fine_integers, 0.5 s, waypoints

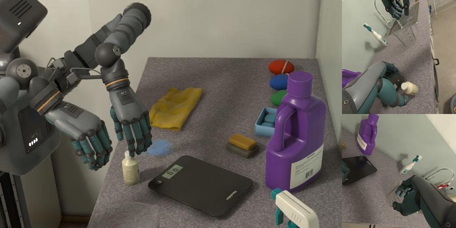R 400 -166 220, 11 1 -99, 99 9 11, 20, tips 15 29 124, 21 64 125, 4 65 125, -13 65 121, -28 67 110. L 351 41 117, 0 0 -100, -82 57 0, 65, tips 15 -7 124, 21 -87 125, 4 -87 126, -13 -87 122, -27 -88 110. Camera 994 -954 879, -40 77 -50, 90 44 -5
39978,-16638,21951,20668,22616,1193,2038,1517,2916,12419,2108,6441,12528,394,6467,12546,-1263,6504,12129,-2789,6655,10952,35061,4113,11710,14486,-27866,24,6474,1518,-698,12411,2126,-8668,12531,388,-8675,12552,-1277,-8741,12166,-2680,-8774,10961

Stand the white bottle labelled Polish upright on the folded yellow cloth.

39976,-16644,21952,20661,22611,1177,2056,1529,2898,12436,2130,6489,12538,384,6521,12537,-1263,6462,12125,-2791,6671,10954,35014,4004,4966,14479,-27856,18,6475,1524,-718,12409,2123,-8684,12531,392,-8691,12555,-1240,-8702,12166,-2708,-8965,10950
